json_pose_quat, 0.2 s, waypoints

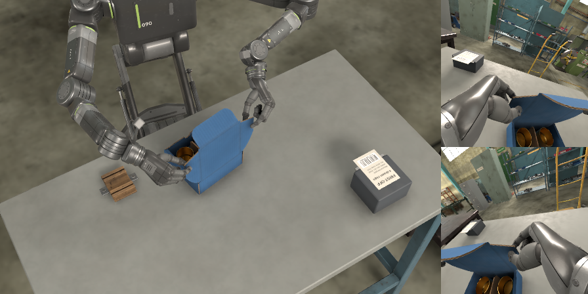R 689 -84 190, -11 83 -55, 99 15 2, 0, tips 16 38 122, 17 54 122, 6 43 73, -10 40 65, -21 39 59. L 595 145 187, 48 -68 -56, -83 -56 -2, 4, tips 15 -34 124, 16 -61 125, 6 -44 74, -10 -40 66, -21 -39 59. Base. Camera 1638 -290 1634, -55 18 -81, 33 95 -1
{"right": {"position": [0.689, -0.084, 0.190], "rotation": [0.353, -0.573, -0.670, -0.314], "gripper": 0.000, "thumb": [0.016, 0.038, 0.122], "index": [0.017, 0.054, 0.122], "middle": [0.006, 0.043, 0.073], "ring": [-0.010, 0.040, 0.065], "little": [-0.021, 0.039, 0.059]}, "left": {"position": [0.595, 0.145, 0.187], "rotation": [0.213, 0.778, -0.416, 0.420], "gripper": 0.004, "thumb": [0.015, -0.034, 0.124], "index": [0.016, -0.061, 0.125], "middle": [0.006, -0.044, 0.074], "ring": [-0.010, -0.040, 0.066], "little": [-0.021, -0.039, 0.059]}, "base": [0.000, 0.000, 0.000]}

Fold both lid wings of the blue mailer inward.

{"right": {"position": [0.687, -0.081, 0.189], "rotation": [0.350, -0.572, -0.671, -0.315], "thumb": [0.016, 0.042, 0.121], "index": [0.017, 0.050, 0.121], "middle": [0.006, 0.043, 0.072], "ring": [-0.010, 0.040, 0.064], "little": [-0.021, 0.039, 0.058]}, "left": {"position": [0.595, 0.146, 0.188], "gripper": 0.000, "thumb": [0.015, -0.037, 0.125], "index": [0.016, -0.057, 0.126], "ring": [-0.011, -0.040, 0.066], "little": [-0.021, -0.038, 0.059]}}
